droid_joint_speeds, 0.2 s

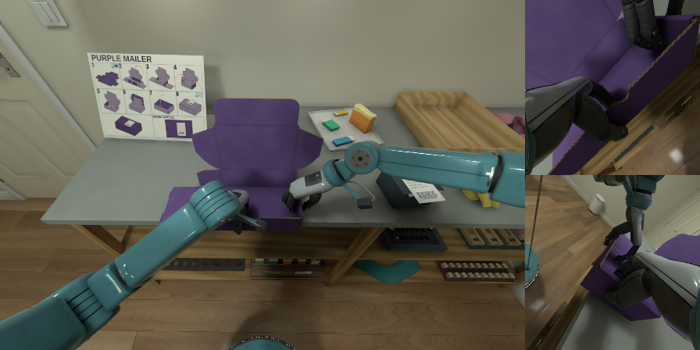R joints 84 41 -100 94 107 -40 -48, 469 -100 846, 1 5 -100, 6 100 5, 6, tips 12 38 123, 21 58 125, 4 60 124. L joints 34 16 -50 112 8 -93 47, 447 59 820, -10 0 -100, -99 11 10, 48, tips 15 -16 124, 21 -77 125, 4 -81 124. Torso joints 293. Base. Head 0 49. Camera 151 0 1346, 66 0 -75, 0 -100 0

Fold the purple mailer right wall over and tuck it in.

[-0.01, 0.01, -0.01, 0.01, -0.01, 0.01, 0.00, 0.97, 0.005, -0.016, 0.004, 0.006, 0.025, 0.005, 0.000, 0.005, 0.001, 0.13, 0.11, -0.08, 0.42, -0.03, -0.11, 0.01, 0.45, -0.003, 0.019, 0.005, -0.001, -0.011, 0.003, 0.000, 0.000, 0.000, 0.006, 0.000, 0.000, 0.00, 0.00, 0.00]
